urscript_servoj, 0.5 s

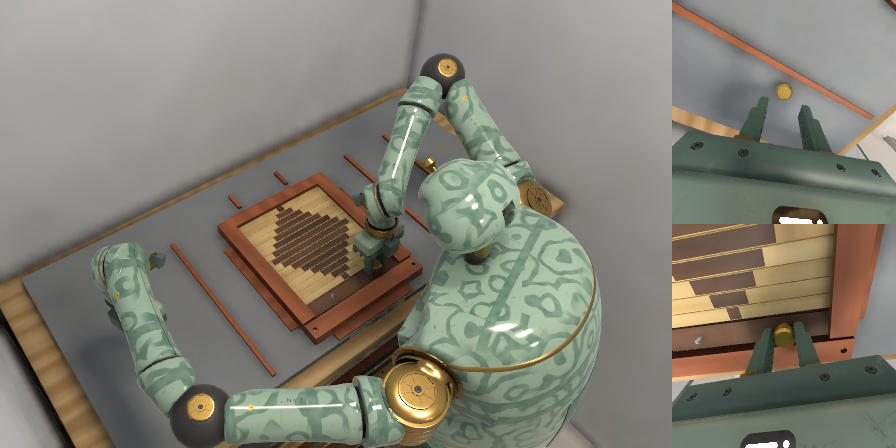R joints 137 27 -119 138 122 -72 135, 343 -104 62, 0 1 -100, -26 -97 -1, 26. L joints 108 43 -85 72 131 -121 -24, 623 316 106, 0 1 -100, -100 9 0, 40. Torso joints 202. Base. Camera 41 663 1137, 31 -58 -76, -85 -52 5
servoj([2.3985, 0.4740, -2.0684, 2.4123, 2.1259, -1.2494, 2.3641]) # right
rq_move(194) # right
servoj([1.8885, 0.7449, -1.4865, 1.2651, 2.2878, -2.1048, -0.4161]) # left
rq_move(161) # left
set_torso([0.202])
set_base([0.000, 0.000, 0.0000])

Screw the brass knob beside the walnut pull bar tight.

servoj([2.3843, 0.4831, -2.0524, 2.4139, 2.1291, -1.2742, 2.2726]) # right
rq_move(159) # right
set_base([0.000, 0.000, 0.0001])
